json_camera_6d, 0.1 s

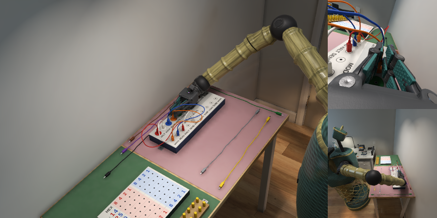R 52 10 1816, -62 61 -50, -77 -36 52, 10. Base. Camera 1270, -9 -76 -65
{"arm": {"position": [0.052, 0.010, 1.816], "rotation": [-0.132, -0.709, -0.692, -0.775, -0.362, 0.519], "gripper": 0.010}, "base": [0.000, 0.000, 0.000]}

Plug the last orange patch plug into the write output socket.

{"arm": {"position": [0.053, 0.016, 1.821], "rotation": [-0.140, -0.706, -0.694, -0.775, -0.358, 0.521], "gripper": 0.000}, "base": [0.000, 0.000, 0.000]}
